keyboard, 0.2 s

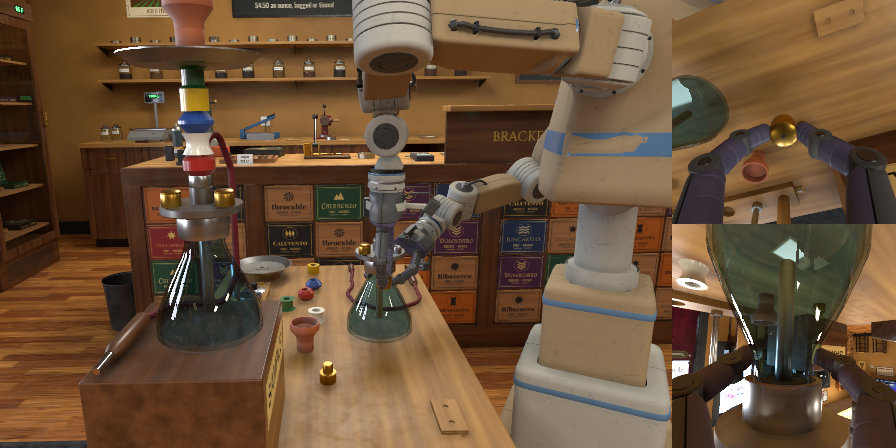R 91 341 990, -67 46 -58, 65 0 -76, 49, tips 0 -33 146, 0 32 146. L 79 275 798, -1 100 0, -25 0 -97, 18, tips 0 17 145, 0 -17 146. Base. Camera 462, 0 22 97, 100 1 0

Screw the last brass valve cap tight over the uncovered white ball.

R> x15 L> d12 r18 w51 q8 l1 x15
